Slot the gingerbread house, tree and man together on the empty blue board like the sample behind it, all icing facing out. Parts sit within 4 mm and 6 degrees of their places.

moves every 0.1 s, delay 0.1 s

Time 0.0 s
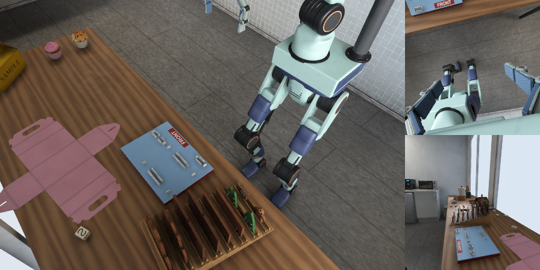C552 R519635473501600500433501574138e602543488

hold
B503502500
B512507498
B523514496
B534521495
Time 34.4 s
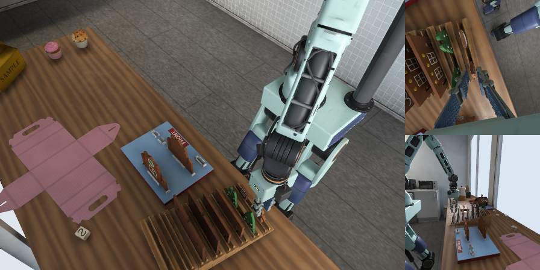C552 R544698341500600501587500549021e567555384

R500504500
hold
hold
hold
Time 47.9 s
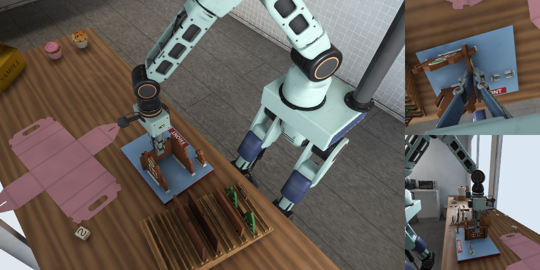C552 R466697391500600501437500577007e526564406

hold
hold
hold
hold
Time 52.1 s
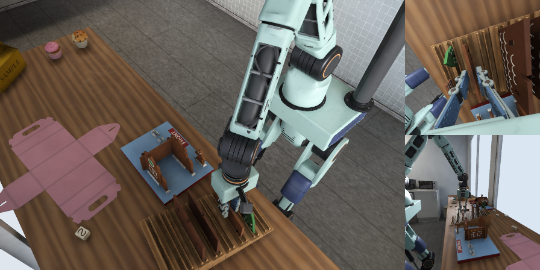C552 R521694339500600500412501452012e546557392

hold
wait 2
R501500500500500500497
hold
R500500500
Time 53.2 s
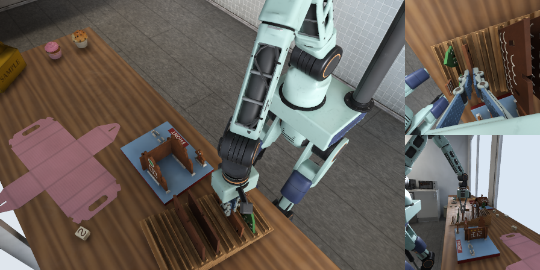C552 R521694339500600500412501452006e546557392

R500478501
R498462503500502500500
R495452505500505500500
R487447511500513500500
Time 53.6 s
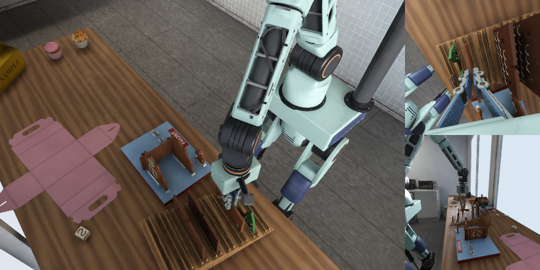C552 R520679340500600500411500455006e552552399

R479449518500521500500
R471461525500529499500
R465474529500535499500
R462487531501537499500
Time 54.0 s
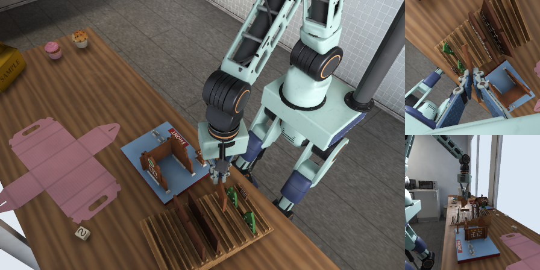C552 R508662350501600499400501494006e558548408

R463495532501537500500
R464500531500537500500
R464501531500538500500
R465503530500536500500
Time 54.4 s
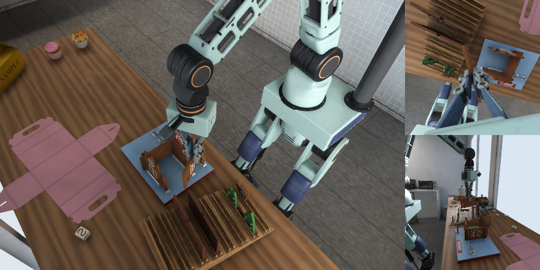C552 R492661363501600499413502548006e554548409

R467507528501533500500
R476512520500524500500
R486514512500514501500
R494509505
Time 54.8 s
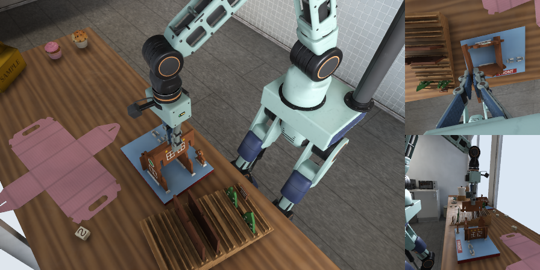C552 R481665372501600499436502577006e548551409

hold
R500500500500500500500
hold
R501501500
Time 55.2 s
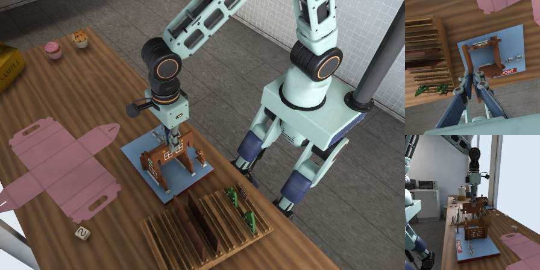C552 R481666372501600499437501578006e548551408

R502506500501500501500
R502513499
R501521499
R500527500
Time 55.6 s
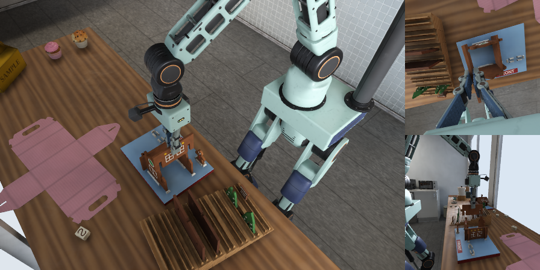C552 R481671372500600500437500578006e546552407

R501529500
R500528500
R500525500
R500522500
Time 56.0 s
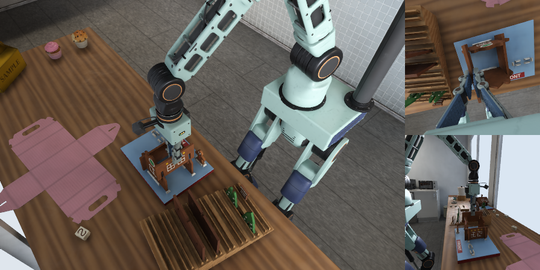C552 R482684372500600500437500578006e540556404

R500517500
R501514500
R501512500
R501512500
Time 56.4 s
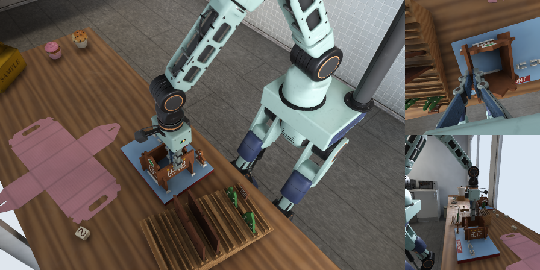C552 R482690372500600500437500578006e537558402

R500512499
R500512500
R500511500
R501509500
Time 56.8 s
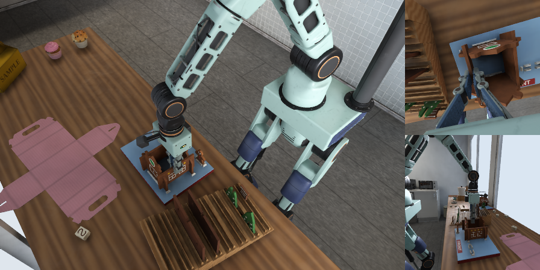C552 R482696372500600500437500578006e534560401

R500505500
R500502500
hold
hold
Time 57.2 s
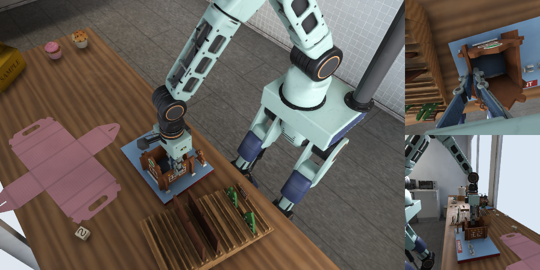C552 R482697372500600500437500578006e533561400

R501500500500500500516
hold
hold
R499500500
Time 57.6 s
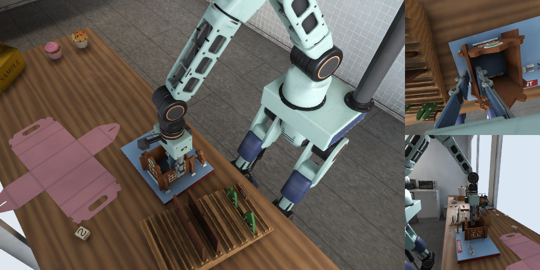C552 R482697372500600500437500578022e534561400

hold
hold
hold
R500490500
R500478499
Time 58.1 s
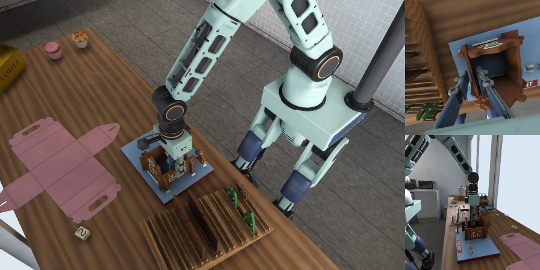C552 R482697372500600500437500578022e534560401

R501466498500501500500
R502460495500505500500
R503458484500516500500
R506460473500527500500
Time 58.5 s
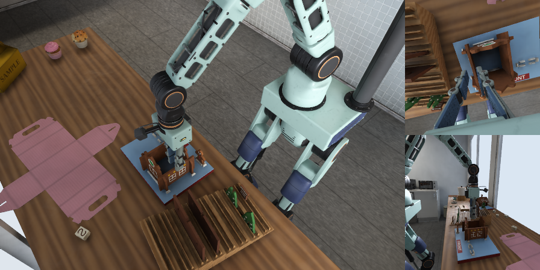C552 R482681371500600500442500582022e543554403

R507470467500534499500
R508480463500537499500
R508489463500537499500
R508492463500538500500
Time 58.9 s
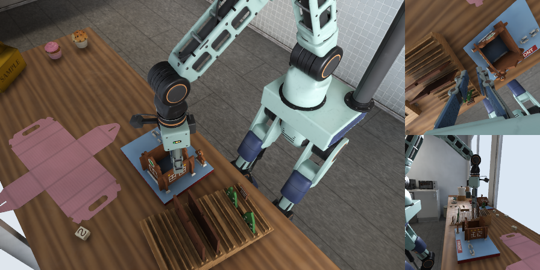C552 R486670356500600500489500599022e548554397

R508493464500538500500
R508494464500537500500
R508494463500537500500
R508495464500537500500
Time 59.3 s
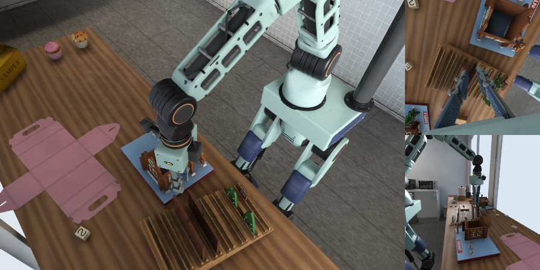C552 R489666340501600501544499590022e550557388

R507498465499536500500
R507502468499533500500
R505508477500525500500
R503512485500515500500
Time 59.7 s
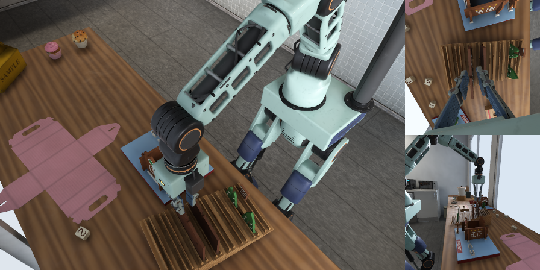C552 R493666326501600501582499557022e551562379

R501509494499506500500
R501503499499502500500
hold
hold
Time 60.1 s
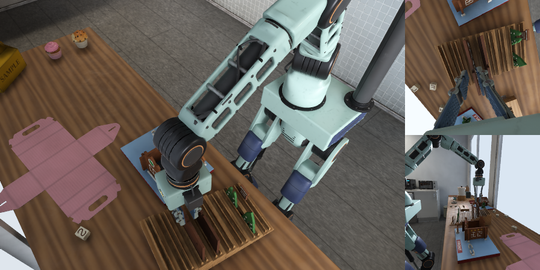C552 R493669323501600501587499549022e551563378

R500505500
R500511499500500501500
R501517499
R500520500
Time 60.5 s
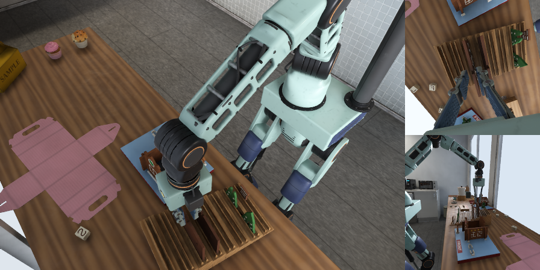C552 R493672323500600501587499549022e551564376

R500521501
R500518500
R500513499
R500507500
